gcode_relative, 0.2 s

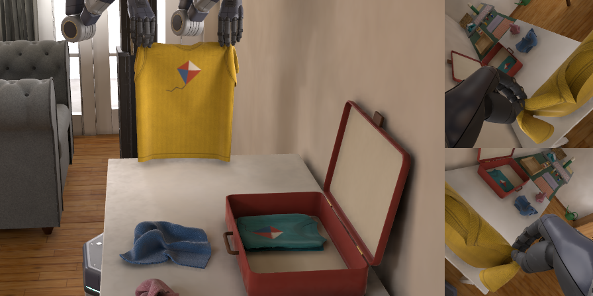R 328 -19 397, 0 0 -100, 98 18 0, 0, tips 16 43 123, 19 57 126, 5 55 124, -12 50 122, -27 52 109. L 350 225 398, 0 0 -100, -94 34 0, 0, tips 16 -49 120, 23 -58 125, 5 -56 124, -12 -53 122, -28 -54 109. Base. Camera 2482 -266 858, -91 21 -35, 22 98 2

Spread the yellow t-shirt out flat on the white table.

T1 G91 G1 X11.3 Y-1.2 Z-17.2
T2 G91 G1 X11.1 Y-1.9 Z-18.2
